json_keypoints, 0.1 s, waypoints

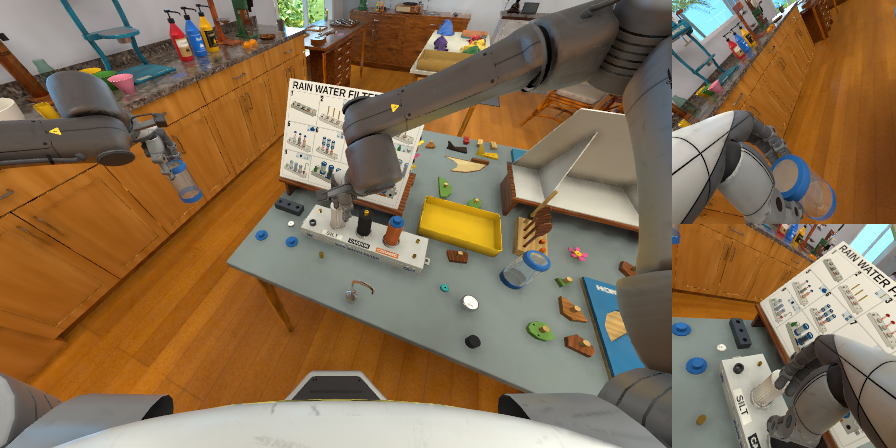R 529 -15 171, 0 0 -100, 96 26 0, 32, tips 15 26 134, 25 75 136, 7 75 135, -11 43 71. L 638 441 224, 0 0 -100, -94 -34 1, 51, tips 13 -16 134, 26 -84 136, 7 -82 135, -11 -47 60. Base. Head 0 50. Camera 133 2 592, 64 0 -77, 0 -100 0
{"right": {"points": [528.8, -14.8, 291.1, 503.8, -22.1, 171.1, 554.3, -8.3, 171.1], "thumb": [14.5, 26.2, 134.4], "index": [25.3, 74.7, 135.6], "middle": [7.0, 74.7, 135.3], "ring": [-11.0, 43.1, 71.0]}, "left": {"points": [638.6, 441.0, 343.8, 604.9, 428.5, 224.0, 671.3, 452.6, 223.6], "thumb": [13.0, -16.2, 133.7], "index": [25.6, -83.8, 135.8], "middle": [6.7, -82.4, 135.0], "ring": [-10.7, -47.1, 60.2]}, "base": [0.0, 0.0, 0.000], "head": [-0.001, 0.874]}

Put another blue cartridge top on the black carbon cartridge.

{"right": {"points": [532.4, 77.4, 248.3, 507.8, 71.0, 128.2, 558.2, 84.6, 128.5], "thumb": [14.4, 25.4, 134.4], "index": [25.2, 74.8, 135.6], "middle": [6.9, 74.0, 135.3], "ring": [-11.0, 43.3, 70.2]}, "left": {"points": [638.1, 440.2, 344.9, 611.6, 430.3, 225.0, 664.0, 449.2, 224.8], "thumb": [10.0, -33.3, 130.7], "index": [25.5, -74.8, 134.6], "middle": [6.7, -76.3, 134.0], "ring": [-10.7, -46.4, 60.3]}, "base": [0.2, 0.0, 0.000], "head": [0.005, 0.874]}
